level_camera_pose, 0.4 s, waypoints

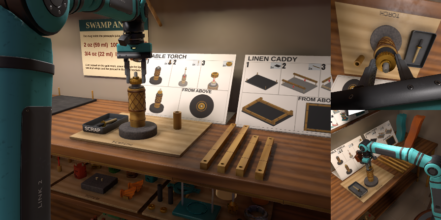R -102 158 996, 0 100 0, -100 0 6, 41. Camera 364, 0 26 97, 100 2 0
R474540499500600500400500506041

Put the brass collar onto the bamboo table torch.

R475540499500600500450500586031
